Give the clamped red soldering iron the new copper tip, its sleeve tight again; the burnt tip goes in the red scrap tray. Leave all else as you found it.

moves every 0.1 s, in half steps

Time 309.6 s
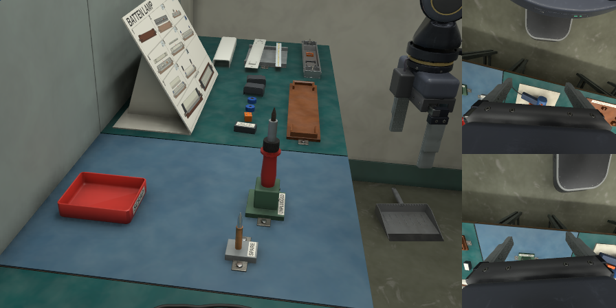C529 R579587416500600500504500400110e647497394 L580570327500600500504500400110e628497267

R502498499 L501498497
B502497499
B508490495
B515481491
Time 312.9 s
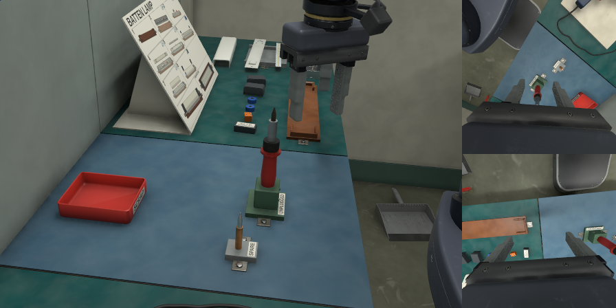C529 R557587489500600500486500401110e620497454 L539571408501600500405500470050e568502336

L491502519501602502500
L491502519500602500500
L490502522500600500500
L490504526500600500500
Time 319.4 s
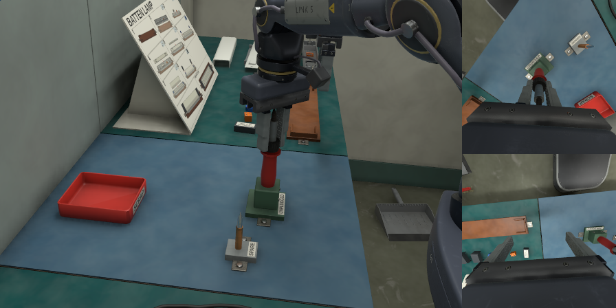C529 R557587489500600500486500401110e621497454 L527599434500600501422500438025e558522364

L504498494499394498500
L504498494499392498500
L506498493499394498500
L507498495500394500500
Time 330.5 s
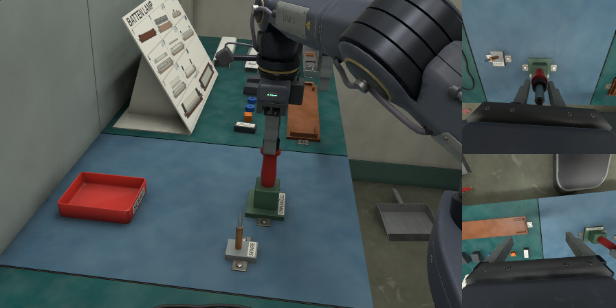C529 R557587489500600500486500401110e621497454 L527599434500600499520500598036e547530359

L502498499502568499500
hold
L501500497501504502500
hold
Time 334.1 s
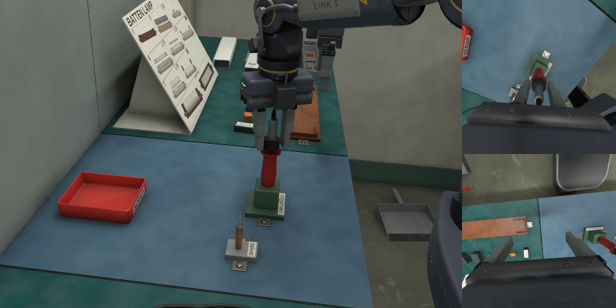C529 R557587489500600500486500401110e621497454 L527599434500600500596500528036e574518375

hold
hold
hold
L501498497500546500500
L501498497500594500500
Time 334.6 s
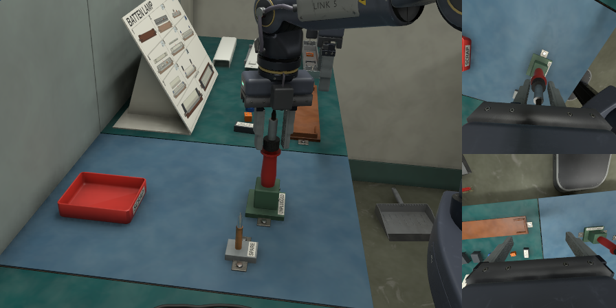C529 R557587489500600500486500401110e621497454 L527599434500600500599500515036e573519374

L501498497500614500500
L502498499502614499500
L502498499502616499500
L501498497500616500500
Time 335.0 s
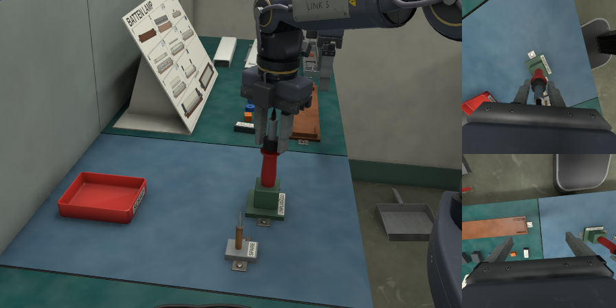C529 R557587489500600500486500401110e621497454 L527599434500600500570500429036e569519371

L501498497500614500500
L501498497500614500500
L502498499500614500500
L502498499500614500500
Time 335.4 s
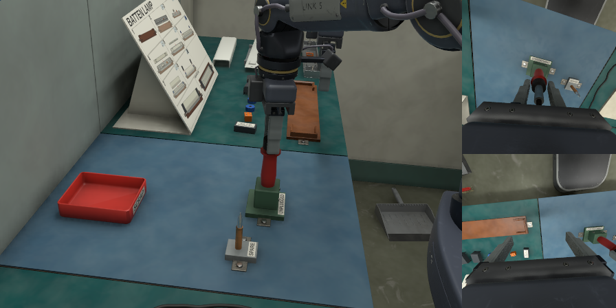C529 R557587489500600500486500401110e621497454 L527599434500600500494500400036e564520368

L501498497502614499500
L503498497502616499500
L503498497500614500500
L502498499500614500500
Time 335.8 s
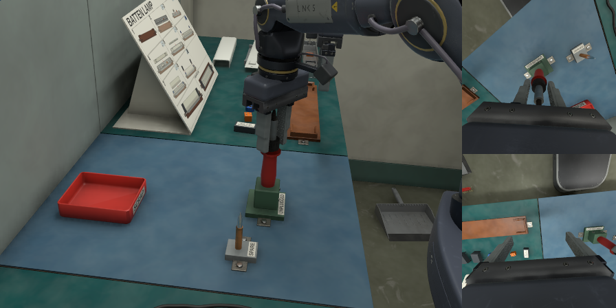C529 R557587489500600500486500401110e621497454 L527598434500600500421500439036e559521364

L501500497500614500500
L501500497500616500500
L503498497500616500500e475516487
L501498497500616500500
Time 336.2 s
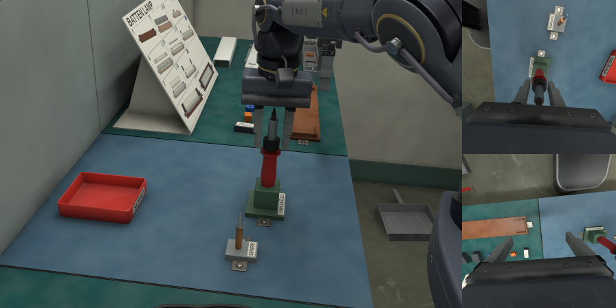C529 R557587489500600500486500401110e621497454 L527598434500600500400500508036e555524362

L502498499500616500500
L502500499500618500500
L501498497503616501500
L501498497502614499500
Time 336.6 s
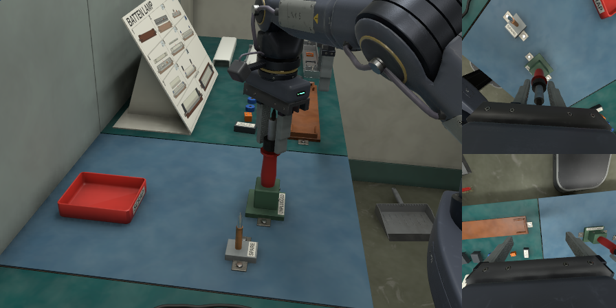C529 R557587489500600500486500401110e621497454 L527598434500600500449500586036e551527360

L501498497500614500500
L504500498500614500500
L504498498500616500500
L501498497500606500464
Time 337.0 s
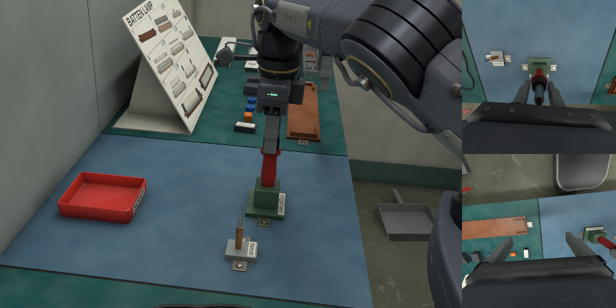C529 R557587489500600500486500401110e621497454 L527599434500600500521500598036e547530359

L501498497501566502500
L501500497501528502500
hold
hold
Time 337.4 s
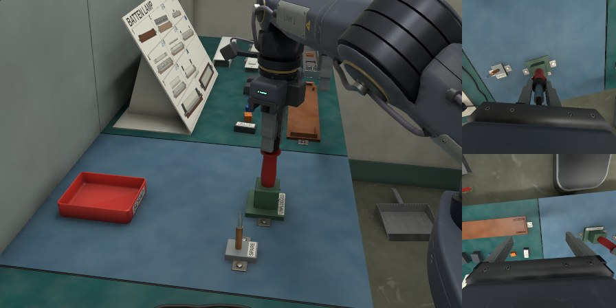C529 R557587489500600500486500401110e621497454 L527598434500600500549500587025e547531358

hold
L501498497500490500500
L501498497500452500500e501502502
L501498497502410499500
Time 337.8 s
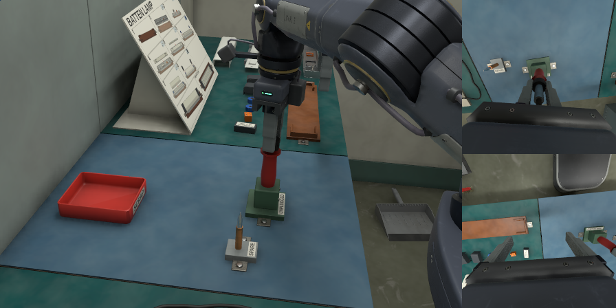C529 R557587489500600500486500401110e621497454 L527598434500600500528500596025e547531358

L501498497502388499500
L501498497500384500500
L501498497500384500500
L501498497500384500500
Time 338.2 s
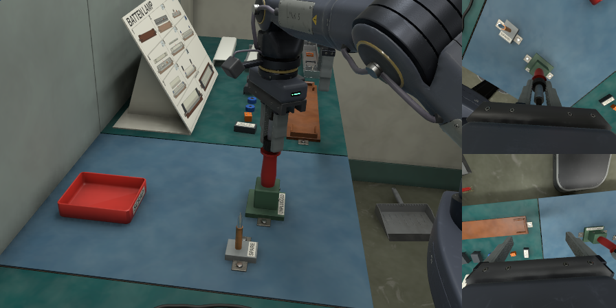C529 R557587489500600500486500401110e621497454 L527598434500600500447500585025e550528360

L501498497500384500500
L501498497500384500500
L501498497500386500500
L501498497500384500500
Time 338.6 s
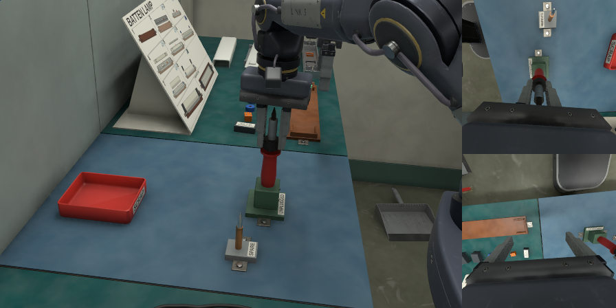C529 R557587489500600500486500401110e621497454 L527598434500600500401500516025e554525362

L503498497500384500500
L503498497500386500500
L503498497500386500500e515492509
L503498497500384500500
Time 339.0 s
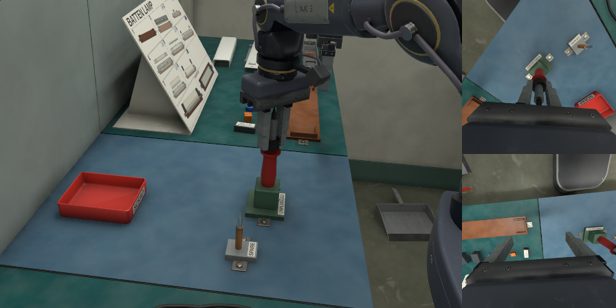C529 R557587489500600500486500401110e621497454 L527598434500600500422500437025e558522364

L503498497500384500500
L503498497500384500500
L503498497500386500500
L503498497500386500500
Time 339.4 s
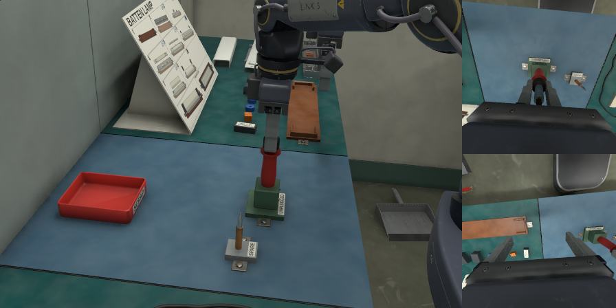C529 R557587489500600500486500401110e621497454 L527598434500600500485500401025e563520366

L503498497500384500500
L503498497500386500500
L503498497500384500500
L503498497500384500500
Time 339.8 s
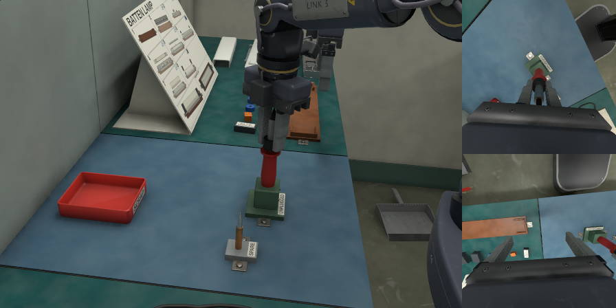C529 R557587489500600500486500401110e621497454 L527598434500600500565500424025e568518370

L504498498500386500500
L504498498500384500500
L504498498500384500500
L502498499500392500511
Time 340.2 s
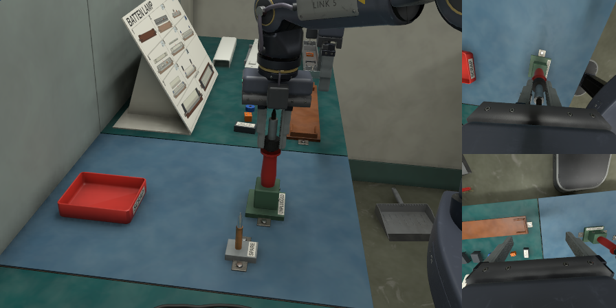C529 R557587489500600500486500401110e621497454 L527598434500600500600500507025e573518374

L501498497500430500500
hold
hold
hold
hold
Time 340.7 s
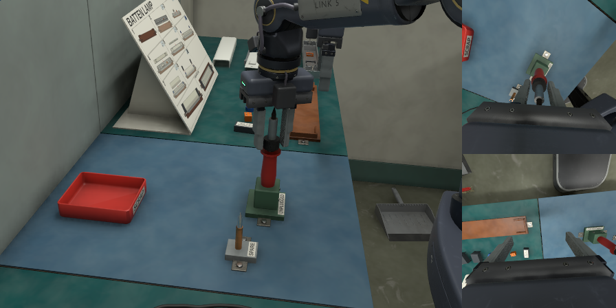C529 R557587489500600500486500401110e621497454 L527598434500600500596500527036e575518375

hold
hold
L504500498500548500500
L504500498500596500500
L501498497500618500500
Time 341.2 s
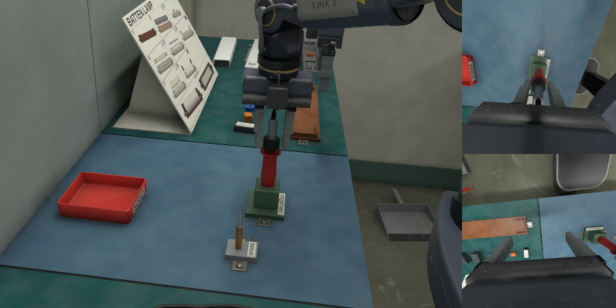C529 R557587489500600500486500401110e621497454 L527598434500600500600500493036e573518374

L501498497500616500500e467502479
L501498497500618500500
L501498497500620500500
L501498497500618500500
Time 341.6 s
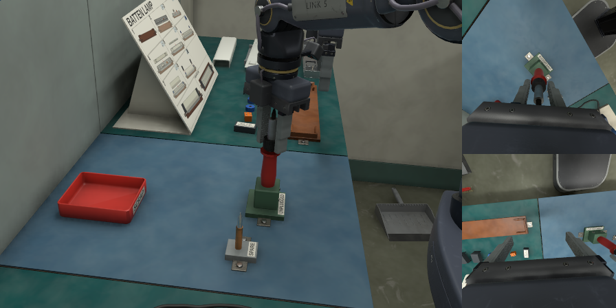C529 R557587489500600500486500401110e620497454 L527598434500600500560500420036e567519369

L502498499500620500500
L501498497499618498500
L504498498499618498500
L501498497500620500500
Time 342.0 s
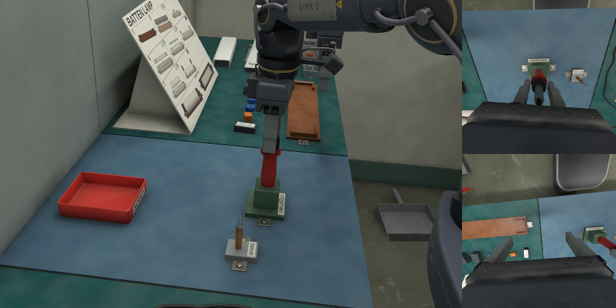C529 R557587489500600500486500401110e620497454 L527598434500600500466500406036e562520366

L501498497502618499500
L501498497500618500500
L501500497500616500500
L504498498500620500500
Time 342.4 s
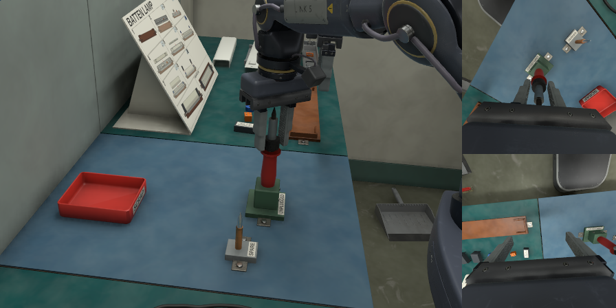C529 R557587489500600500486500401110e620497454 L527598434500600500406500465036e557522364

L501498497500618500500
L501498497500620500500
L502500499500610500464
L502500499500572500500
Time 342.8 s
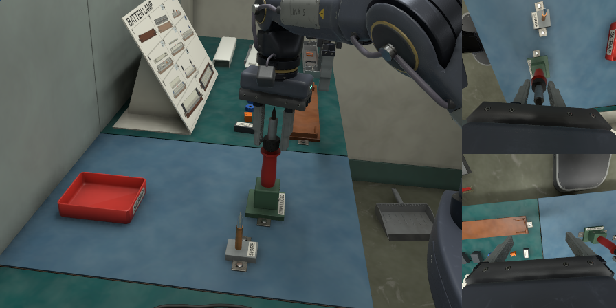C529 R557587489500600500486500401110e620497454 L527598434500600500410500544036e553525362

L501498497500526500500
hold
hold
hold
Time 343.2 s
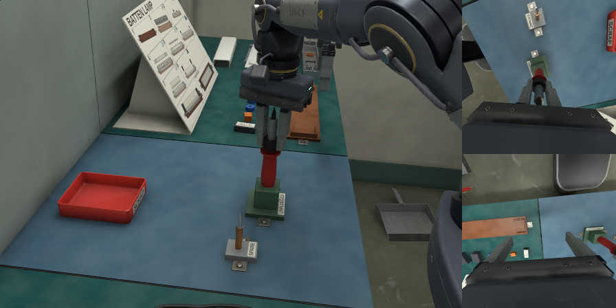C529 R557587489500600500486500401110e621497454 L527598434500600500413500549025e553525361

L501498497500492500500
L501498497501452502500
L501498497501408502500
L501498497500386500500e514492507
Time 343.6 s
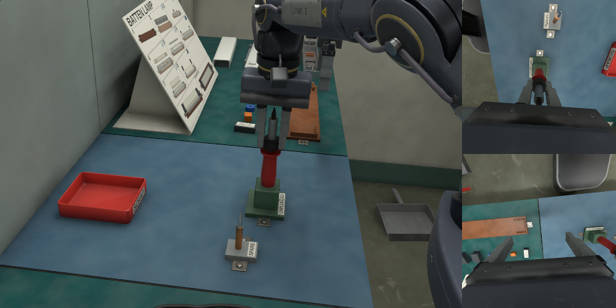C529 R557587489500600500486500401110e621497454 L527598434500600500400500506025e555524362

L503498497500382500500
L503498497501384502500
L503498497500382500500
L503498497500382500500
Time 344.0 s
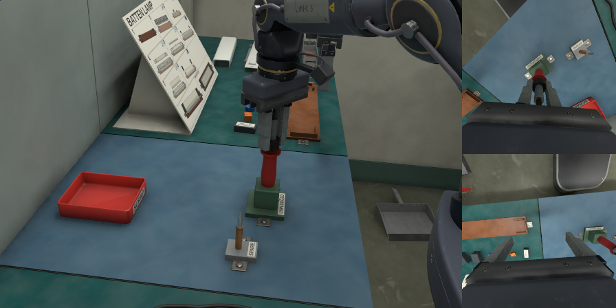C529 R557587489500600500486500401110e620497454 L527598434500600500423500436025e558522364

L503498497500382500500
L503498497500380500500
L503498497498380501500
L503496497500382500500
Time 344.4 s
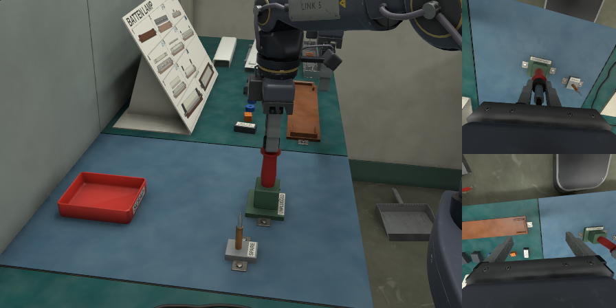C529 R557587489500600500486500401110e621497454 L527598434500600500510500400025e563519367

L503494497500382500500
L503492497498382501500
L503490497500384500500
L503490497500382500500
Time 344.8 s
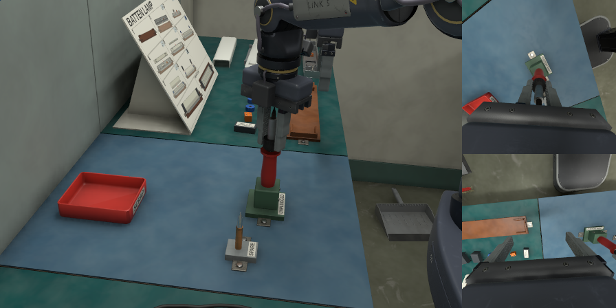C529 R557587489500600500486500401110e621497454 L527598434500600500575500434025e569518370

L503490497500388500500
L501490497500430500500
L502498499
hold
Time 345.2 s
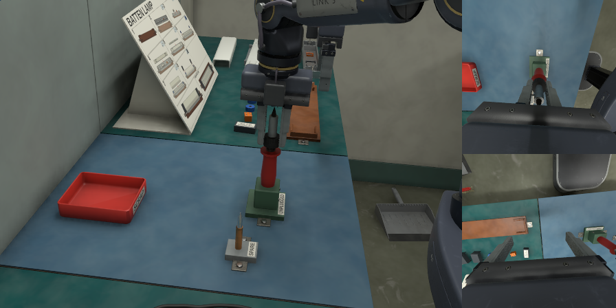C529 R557587489500600500486500401110e621497454 L527597434500600500598500482025e572518373

L502498499500500500500
L501498497
L501498497
L503490497
L503480497
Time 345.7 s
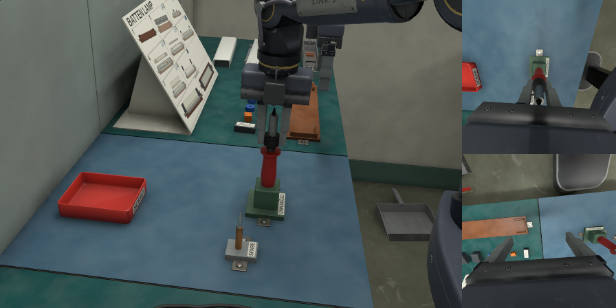C529 R557587489500600500486500401110e620497454 L527596434500600500598500482025e572518373

L503466497
L501458497
L502462499
L502474499
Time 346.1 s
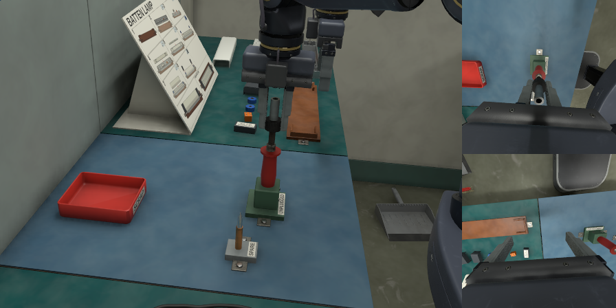C529 R557587489500600500486500401110e620497454 L527589434500600500598500482025e573516371

L503484497
L501494497
hold
hold
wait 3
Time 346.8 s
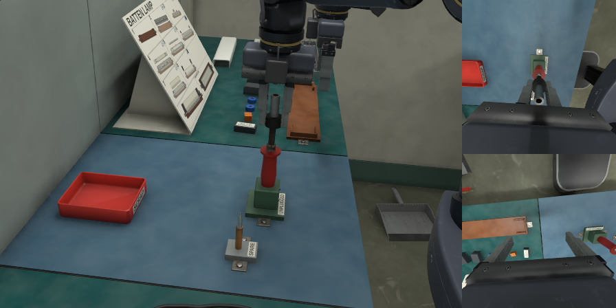C529 R557587489500600500486500401110e620497454 L527588434500600500598500482025e573516371

L501484497
R501498497500500500460 L503468497
R499496492501496497460 L502444495
R495492485502490495460 L502430490
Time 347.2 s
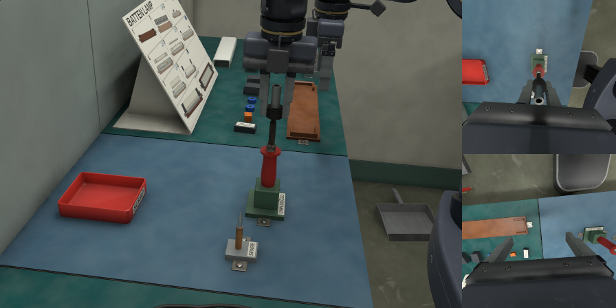C529 R557587489500600500486500401110e620497454 L527584434500600500598500482025e574515370

R491488474505482491500 L503438471500502500500
R484484463508476488500 L505456446500504500500e504466455
R481480456509472485460 L506476417500508500500
R480480454508468483460 L508492397500510500500
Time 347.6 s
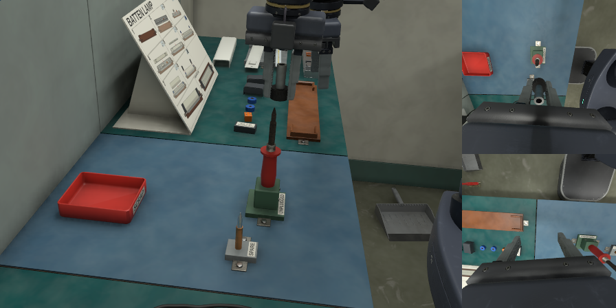C529 R554585483507600504501504400077e618497454 L527572426500600500598500480025e575508361

R480480454508468483470 L508502388500508500500
R480480454508468483500 L507504386500508500500
R478478455506470484500 L508504388497510499500
R478480455507468482500 L507504386497510499500
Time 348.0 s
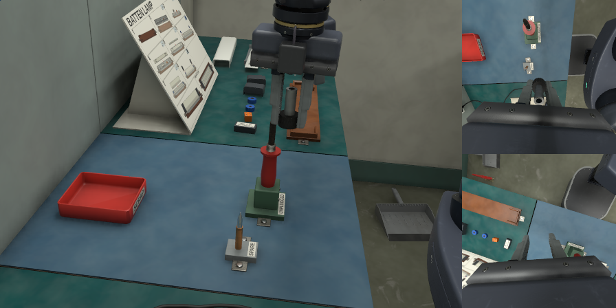C529 R549580472518597514528509404040e612498455 L529573400500600500596500472025e580498342

R478480455508468483500 L507504386500510500500
R478480455508468483500 L509502385500510500500
R480478454508468483500 L509502385500508500500
R478480453508468483500 L507504390500508500500
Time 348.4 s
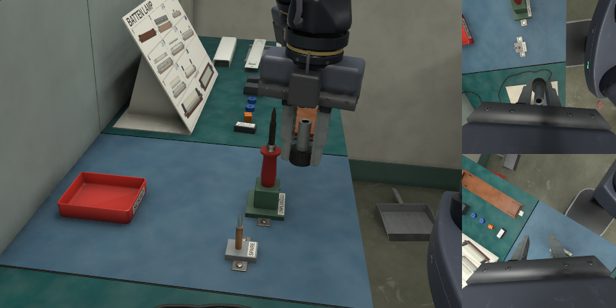C529 R544576463526593525550509414040e604499454 L530574376500600501594500466025e586494324

R472486445508468483500 L506504388500508500500
R467492438508470483500 L507502401499508498500
R462498432508470483500 L505502426497506499500
R459504426506470484500 L504502453498504501500
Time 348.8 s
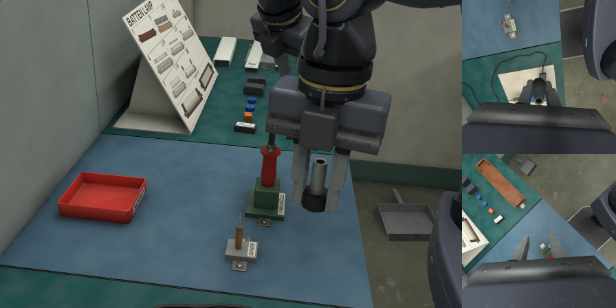C529 R536574450530588537570506429040e591502449 L531575355500600501592500460025e591493311

R460506428506470484500 L503500477
R464504433507472486500
R471504447506478489500
R482502469504486494500
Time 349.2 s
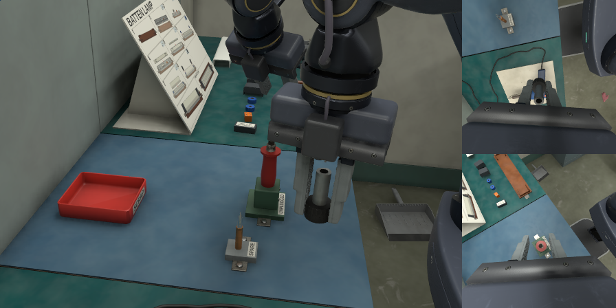C529 R528575436531582547583501444040e578506442 L531575352500600500592500460025e592493309

R494500485
hold
hold
hold
hold
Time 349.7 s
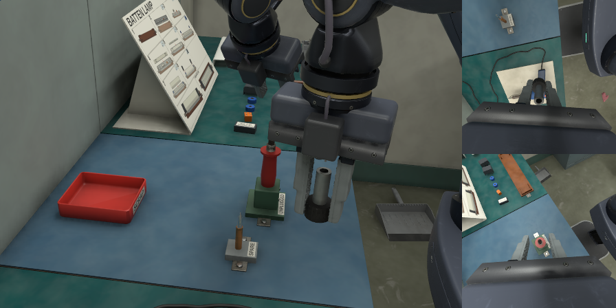C529 R527576434530582549584500446040e577507440 L531575352500600500592500460025e592493309

hold
hold
R503498501 L501500502
hold
L503498501
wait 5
